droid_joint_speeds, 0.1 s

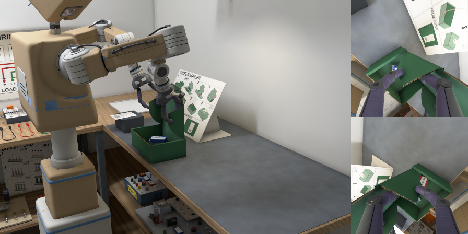R joints 107 29 -109 119 -61 -15 -25, 418 -141 183, 37 21 -91, -84 -35 -42, 26, tips 0 -21 146, 0 21 147. L joints 101 16 -101 108 -65 -13 -28, 428 66 184, 34 -24 -91, 80 -43 42, 25, tips 0 21 146, 0 -21 147. Torso joints 580. Base. Camera -288 -1464 659, 45 84 -30, 88 -48 -2

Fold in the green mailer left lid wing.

[0.11, 0.38, -0.21, -0.10, 0.41, 0.41, -1.93, 0.82, 0.000, 0.000, 0.000, 0.000, 0.000, 0.000, 0.09, 0.28, -0.13, -0.02, 0.27, 0.33, -1.73, 0.84, 0.000, 0.000, 0.000, 0.000, 0.000, 0.000, 0.010, 0.000, 0.000, 0.00]
